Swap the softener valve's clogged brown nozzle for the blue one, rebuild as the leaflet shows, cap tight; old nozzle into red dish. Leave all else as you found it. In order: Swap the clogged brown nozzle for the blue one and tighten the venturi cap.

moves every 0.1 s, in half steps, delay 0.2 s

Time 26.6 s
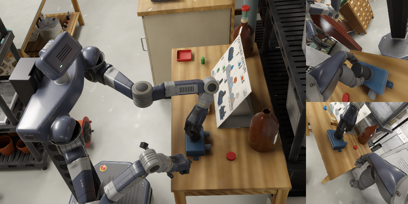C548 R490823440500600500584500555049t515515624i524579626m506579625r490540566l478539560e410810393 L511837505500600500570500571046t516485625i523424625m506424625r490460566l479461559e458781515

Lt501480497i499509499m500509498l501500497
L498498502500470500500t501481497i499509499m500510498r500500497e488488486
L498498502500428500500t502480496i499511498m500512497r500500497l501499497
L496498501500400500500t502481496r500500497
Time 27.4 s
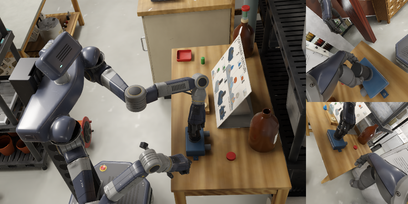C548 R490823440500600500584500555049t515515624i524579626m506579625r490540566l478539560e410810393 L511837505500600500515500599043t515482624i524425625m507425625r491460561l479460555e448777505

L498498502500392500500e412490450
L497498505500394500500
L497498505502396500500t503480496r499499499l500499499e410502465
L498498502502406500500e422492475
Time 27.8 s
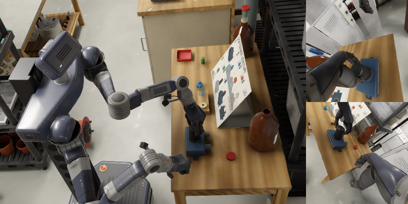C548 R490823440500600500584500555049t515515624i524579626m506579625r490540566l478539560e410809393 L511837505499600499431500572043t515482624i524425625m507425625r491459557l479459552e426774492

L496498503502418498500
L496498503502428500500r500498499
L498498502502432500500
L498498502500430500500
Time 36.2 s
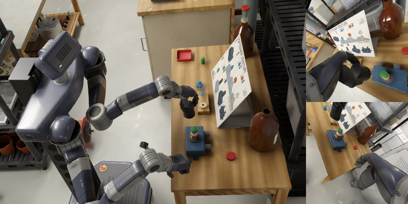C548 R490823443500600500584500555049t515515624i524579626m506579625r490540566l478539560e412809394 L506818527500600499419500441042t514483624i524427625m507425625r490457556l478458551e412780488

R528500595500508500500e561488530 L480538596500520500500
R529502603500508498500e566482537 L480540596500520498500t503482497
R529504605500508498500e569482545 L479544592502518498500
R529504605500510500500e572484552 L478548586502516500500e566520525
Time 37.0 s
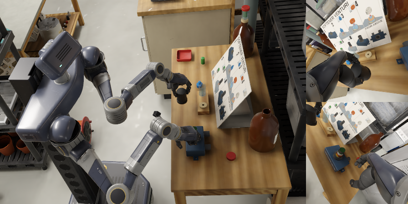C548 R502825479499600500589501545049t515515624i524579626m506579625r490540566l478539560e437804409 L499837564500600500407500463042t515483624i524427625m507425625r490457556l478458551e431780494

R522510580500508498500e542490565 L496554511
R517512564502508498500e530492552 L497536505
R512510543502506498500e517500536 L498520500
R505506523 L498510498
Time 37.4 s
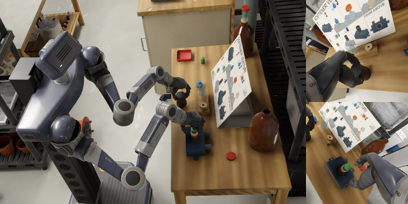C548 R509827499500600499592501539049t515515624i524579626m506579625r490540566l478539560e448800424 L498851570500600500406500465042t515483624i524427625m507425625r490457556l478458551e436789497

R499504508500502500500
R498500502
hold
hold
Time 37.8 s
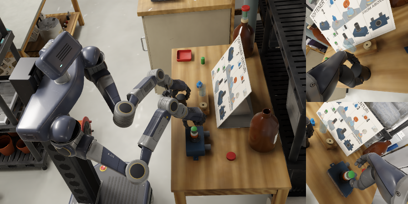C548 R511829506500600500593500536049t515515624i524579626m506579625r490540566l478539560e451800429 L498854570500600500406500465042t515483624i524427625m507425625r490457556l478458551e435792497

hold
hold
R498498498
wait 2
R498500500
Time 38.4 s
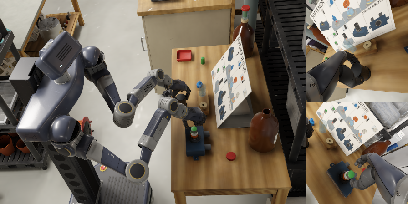C548 R511829505500600500593500536049t515515624i524579626m506579625r490540566l478539560e451800429 L498854570500600500406500465042t515483624i524427625m507425625r490457556l478458551e435792497

hold
R498502500 Lt501486498i499506499m500507498
R498512500 Lt500495500i500502500m500503500
R498526498 Lt500501500i500499500m500499500
R496542499 Lt500502500i500498500m500498500
R496554501 Lt500503500i500497500m500497500
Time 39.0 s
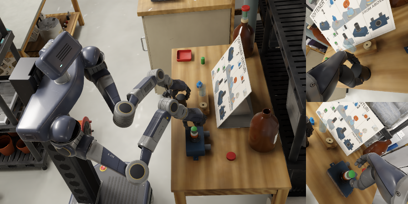C548 R511831505500600500593500536049t515515624i524579626m506579625r490540566l478539560e451801429 L498854570500600500406500465043t515484625i525427626m507425626r490457556l478458551e435792497

R498552502 Lt500504500i500496500m500496500
R498544502e492516497 L498498500t500509500i500489500m500491500r500502503l500502504
R498532500 L498488500t500506500i499490500r500503504l500501503
R498520498t500504500i500495500m500496500 L498474500r500501505l501502505
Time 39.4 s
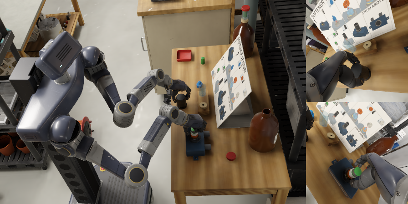C548 R511842505500600500593500536049t515515624i524579626m506579625r490540566l478539560e448807429 L498854570500600500406500465052t515488625i525422626m507421626r490457556l478458551e435792497

R498508500t500505500m500495500 L498454500500502500500r500501503
Ri500494500m500495500 L498442500500504500500t500495500i500504500m500505500r500500506l501501505
Rt500504500i500494500m500495500 L498444498500514500500t500488500i500511500m500512500l500500504
Rt500504500i500494500m500495500 L499456496500528500500i500511500m500512500e522478511
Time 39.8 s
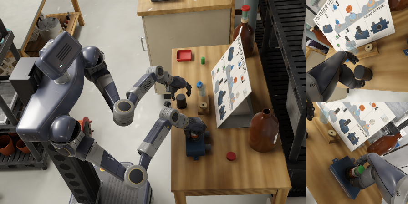C548 R511846505500600500593500536041t515518624i524575626m506575625r490540566l478539560e447809428 L498846570500600500406500466064t515493625i524414626m507414625r490459562l479461556e435789497

Ri500494500m500495500 L501472494500540500500t500490500i500512500m500513500e533484521
Rt500504500i500494500m500495500 L501484492500548500500t500491500i500506500m500506500e538492525
Rt500504500i500498500m500495500 L501488490500552500500t500497500i500506500m500505500
Rt499501500m500495500 L501488490498554500500t500496500
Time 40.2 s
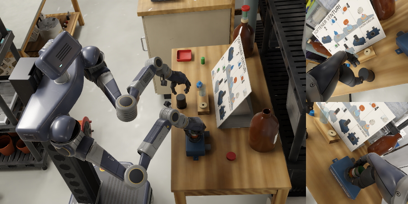C548 R511846505500600500593500536030t515523624i524568626m506569625r490540566l478539560e447809428 L498838568500600500400500494034t515478625i524429626m507431626r490459566l478461560e441784500

Rt500503499i499495499m500498499 L499488492498554500500t500497499i500503499m499503499
Rt500509498i499492498m500496498r500500497l501501498 L499488492500552500500t501492498i500505499m499504499r500500498l500500498e540496537
Rt501511498i499492498 L501490490500550500500t500499500i500501500m500499500r500501500l501500500
Rr500500497l501500497 L501490490500546500500i500499500
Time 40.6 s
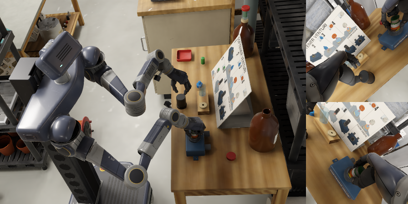C548 R511846505500600500593500536029t515523624i524567626m506567626r490540566l478539560e447809428 L499836566500600500404500529027t515474624i524433625m506433625r490459566l478461560e448784506

Rm500496498r500500497l501500497 L499492494500536500500r500500501l500500501
Rr500500497 L497494496498522500500i500499500
Rr500500497l500500498 L498496498498510500500
Rt501511498r500500497l500500498
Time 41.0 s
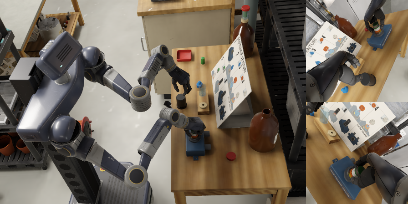C548 R511846505500600500593500536028t515524624i524566626m506567625r490540562l479540556e447809428 L499834565500600500418500557027t515474624i524433625m506432625r490460566l479461560e454784511

Rm500495499l500500498
Ri499492498r500501497l500501498
Rl500501498
Rt501512497m500495498
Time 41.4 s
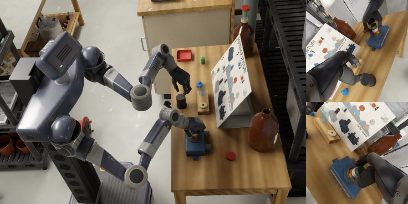C548 R511846505500600500593500536027t515524624i524566626m506567625r490540559l479540553e447809428 L499834564500600500419500559027t515474625i524432625m506432625r490460566l478461560e455784512

Rr500501499l500501499
Rl500501499
Rm500494498r500501499
Rt501512497i498491498r499501499 L498500498
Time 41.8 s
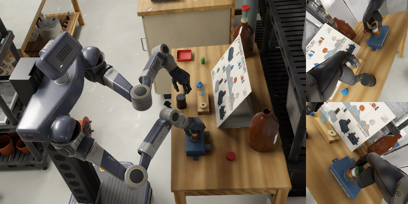C548 R511846505500600500593500536027t515524624i524566626m506567625r490542556l478542551e447809428 L499834564500600500419500559027t515474625i524432625m506432625r490460566l478461560e455784512

Rt501513497r499502499
hold
Ri499491497
hold
R498496498
R498492498
R498482500
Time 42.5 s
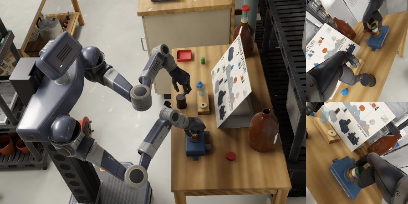C548 R511846505500600500593500536027t515524624i524566626m506567625r490543556l478542551e447809428 L499834564500600500419500559027t515474625i524432625m506432625r490460566l478461560e455784512

R498470500
R498462498
R495460495
R491462483
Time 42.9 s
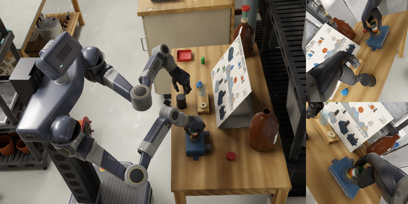C548 R511842505500600500593500536027t515524624i524566626m506567625r490543556l478542551e448808428 L499834564500600500419500559027t515474625i524432625m506432625r490460566l478461560e455784512

R485470466500502500500
R480482446e478496457 L501498494
R474496431500504500500e464506447 L501498482
R471512425500506500500e453520444 L505498463
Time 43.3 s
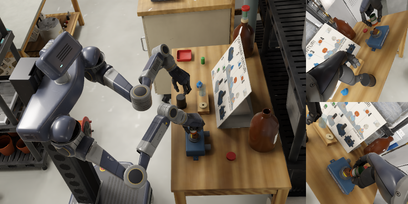C548 R509835501500600500593500536027t515524624i524566626m506567625r490543556l478542551e448805425 L499834564500600500419500559027t515474625i524432625m506432625r490460566l478461560e455784512

R471524425500506502500e450526449 L509498440
R473532427500506502500e444530451 L513498421
R474540429500506500500e439534458 L516498413
R474544431500506500500e436534463 L517498409
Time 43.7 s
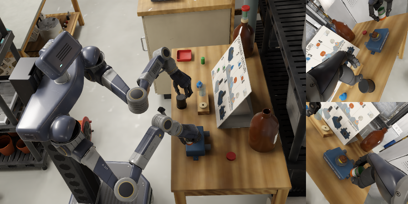C548 R503837486500600500595500532027t515524624i524566625m506567625r490543556l478542551e438809413 L501834556500600500419500559027t515474625i524432625m506432625r490460566l478461560e450783507

R474546431500508500500e433534467 L517498409
R474546433498508500500e431532472 L517498409
R472546433498508500500t502514497e430528478 L517498409
R475546437498508500500e433526482 L517498411
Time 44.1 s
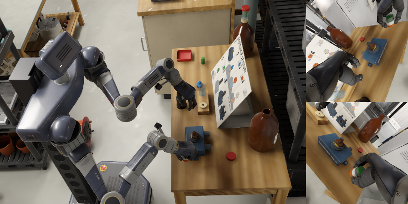C548 R498846470500600501596500527027t515524624i524566625m506567625r490543556l478542551e423816405 L504834537500600500419500559027t515474625i524432625m506432625r490460566l478461560e437783497

R478544445500506500500 L516502415
R484540458500506502500 L513504425e468504487
R488536473500506502500 L511506438e474500490
R494528489498504500500 L508506456
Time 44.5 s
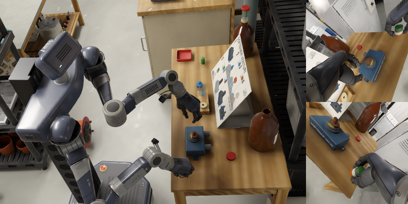C548 R493856456500600500598500522027t516524624i524566625m506567625r490543556l478542551e408822401 L508834516500600500419500559027t515474625i524432625m506432625r490460566l478461560e427783492

R497518496498504498500 L504506475
R498508500 L500504488
R498502502
hold
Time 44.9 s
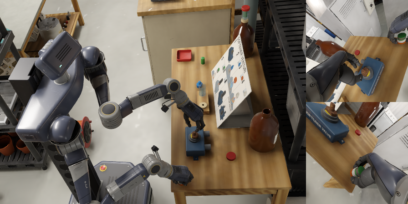C548 R491863452500600500598500518027t516524624i524566625m506567625r490543556l478542551e403825401 L510835506500600500419500558027t515474625i524432625m506432625r490460566l478461560e423784491

hold
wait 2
R498498502 L501498504
R499498504
L499498504
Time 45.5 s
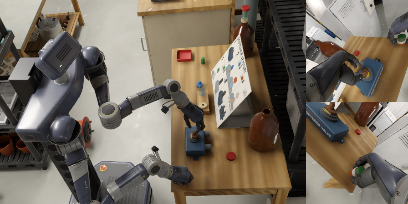C548 R491863452500600500598500518027t516524624i524566625m506567625r490543556l478542551e403826402 L510836505500600500419500559027t515474625i524432625m506432625r490460566l478461560e422784490

R498498502
hold
L498500502
L498510502
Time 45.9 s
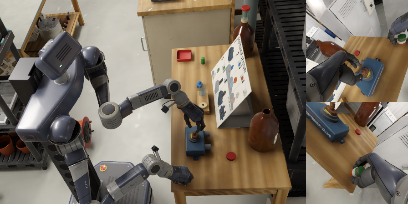C548 R491863452500600500598500518027t516524624i524566625m506567625r490543556l478542551e403826402 L511836505500600500419500559027t515474625i524432625m506432625r490460566l478461560e423784491

L498522502
L498532502
L498536502
L498530502e502510502
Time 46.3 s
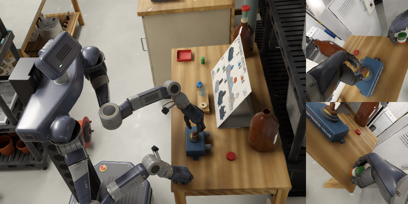C548 R491863452500600500598500518027t516524624i524566625m506567625r490543556l478542551e403826402 L511839505500600500419500558027t515474625i524432625m506432625r490460566l478461560e423785491

L498520502
L498508500
hold
hold
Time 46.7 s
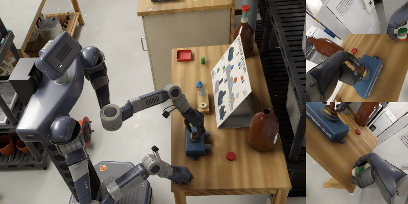C548 R491863452500600500598500518027t516524624i524566625m506567625r490543556l478542551e403826402 L511845505500600500419500559027t515474625i524432625m506432625r490460566l478461560e423788491

Lt500495500i500503500m500504500
Lt500494500i500504500m500505500
Li500504500m500505500
Lt500495500i500504500m500505500
Lt500495500i500504500m500505500
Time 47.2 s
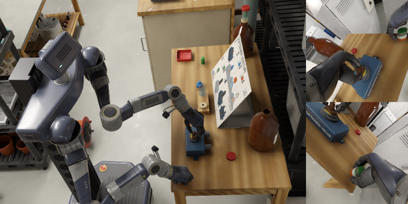C548 R491863452500600500598500518027t516524624i524566625m506567625r490543556l478542551e403826402 L511845505500600500419500559021t515471625i524435625m506435625r490460566l478461560e423788491

Lt500495500i500504500m500505500
Lt500495500i500505500m500505500
Lt500500499i500505500m500501500
Lt500500499i500503500
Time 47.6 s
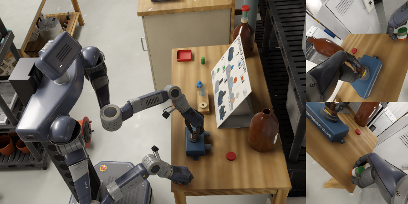C548 R491863452500600500598500518027t516524624i524566625m506567625r490543556l478542551e403826402 L511845505500600500419500559011t515466625i524440625m506441626r490460566l478461560e423788491

L498500502t500492498i499501499m500504498
Lt501486496i499502498m499506497r500500497l501500497
Li499503498
Li499504499r500500497
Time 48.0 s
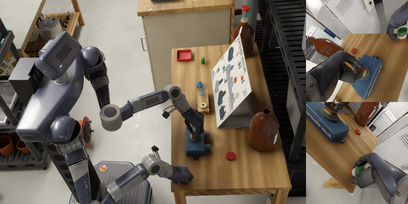C548 R491863452500600500598500518027t516524624i524566625m506567625r490543556l478542551e403826402 L511845505500600500419500559009t515466625i524442626m507442626r490460566l478461560e423788491

Lt501490497i499505499m500506498r500500497l501500498
Ll500500498
Lr500500497l500500498
Lr500500497l500500498
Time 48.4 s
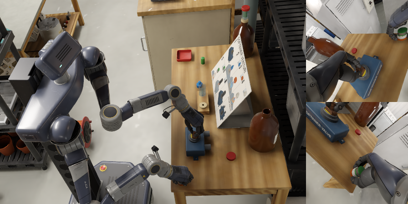C548 R491863452500600500598500518027t516524624i524566625m506567625r490543556l478542551e403826402 L511845505500600500419500559007t515464624i524442625m506442625r491460562l479461556e423788491

L498498502
L498494502r499499498l500499498
Rt500514496 L498486502
L499476504
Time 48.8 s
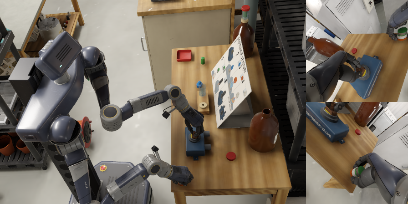C548 R491863452500600500598500518027t516524624i524566625m506567625r490543556l478542551e403826402 L511845505500600500419500559007t515464624i524442625m506443626r491460559l479461554e423788491

L497466508i499505498r500499498l500499499
L498462525500496500500
L498462543500494500500
L497464565500490500500t500490497r500498499l500499499e525480508
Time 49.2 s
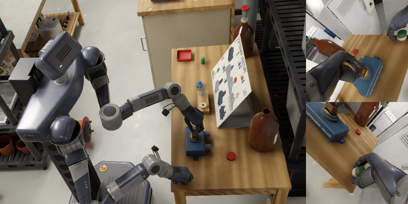C548 R491863452500600500598500518027t515524624i524566625m506567625r490543556l478542551e403826402 L511839507500600500419500558007t515464624i524442625m506443626r490459557l478459552e423785491

L496468581500486500500e532478512
Re502498500 L495478594500482500500e537486515
L494486600500480500500e541494520
L495492606500478500500e548496525
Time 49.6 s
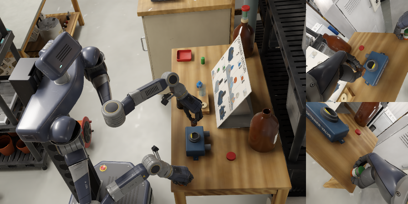C548 R491863452500600500598500518027t515524624i524566625m506567625r490543556l478542551e403826401 L510833519500600500415500552007t515464624i524442625m506443626r490457556l478458551e427782492

L494500612500474500500e553500531
L496500612500474500500e556500534
L496498612500474500500e556500538
Rt502514497i498492498 L494500612500474500500e557504544
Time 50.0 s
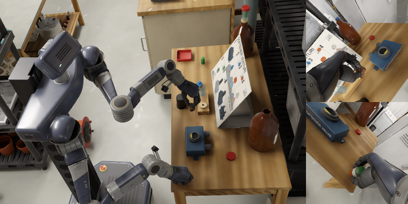C548 R491863452500600500598500518027t515524624i524566625m506567625r490543556l478542551e403826402 L510831544500600500406500534007t515464624i524442625m506443626r490457556l478458551e440781499

L494500612502474500500e556502549
L494502612502474500500e557502556
L496500612500474500500e555500557
L496500612500474500500e554500567
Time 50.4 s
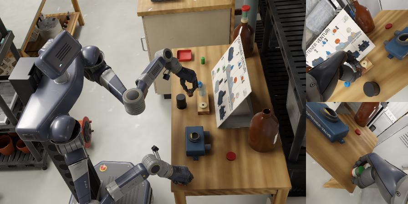C548 R491863452500600500598500518027t515524624i524566626m506567625r490543556l478542551e403825402 L509831566500600500402500518007t515464624i524442625m506443626r490457556l478458551e449781506

L494500612500474500500e548502566
Re502498500 L494500612500472500500e545502570
L494500610500472500500e541498575
Re504504499 L496502610502474500500e535504574
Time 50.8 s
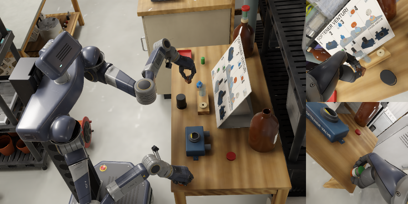C548 R491863452500600500598500518027t516524624i523566626m506567625r490543556l478542551e403825402 L509831593500600500400500496007t515464624i524442625m506443626r490457556l478458551e464781525

L496500610502474500500e529506575
L496508610502474500500e525504577
L493518608500474498500t500488496i499506498m500506497
L495522604500474498500t500486496i499507498m500507497
